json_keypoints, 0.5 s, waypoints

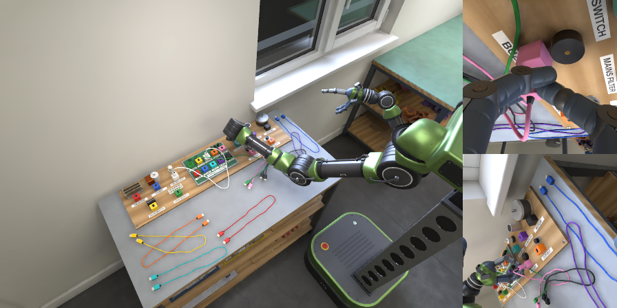R 562 -69 1025, 69 37 -62, -44 -46 -77, 126, tips 0 -75 145, 12 74 146, -12 74 146. L 659 346 863, -24 -33 -91, 86 -52 -4, 0, tips 0 5 141, 12 5 141, -12 -18 148. Base. Camera -53 923 1995, 51 -33 -79, -56 -83 -2
{"right": {"points": [479.2, -114.3, 1099.0, 594.1, -35.6, 1080.8, 529.9, -103.4, 968.4], "thumb": [0.0, -75.3, 145.3], "index": [11.5, 73.8, 146.4], "middle": [-11.5, 74.1, 146.4]}, "left": {"points": [688.1, 385.2, 972.4, 668.0, 340.9, 862.2, 650.9, 351.2, 863.0], "thumb": [0.0, 4.7, 140.8], "index": [11.5, 4.9, 140.8], "middle": [-11.5, -17.8, 147.9]}, "base": [0.0, 0.0, 0.000]}

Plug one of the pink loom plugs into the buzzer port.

{"right": {"points": [479.5, -114.2, 1098.8, 594.4, -35.4, 1080.7, 530.2, -103.1, 968.3], "thumb": [0.0, -75.1, 145.1], "index": [11.5, 73.8, 146.5], "middle": [-11.5, 73.6, 146.6]}, "left": {"points": [694.6, 377.0, 964.4, 669.2, 338.5, 853.1, 652.2, 349.0, 855.2], "thumb": [0.0, -22.4, 121.6], "index": [11.5, 20.3, 130.5], "middle": [-11.5, 19.5, 127.9]}, "base": [0.0, 0.3, 0.000]}
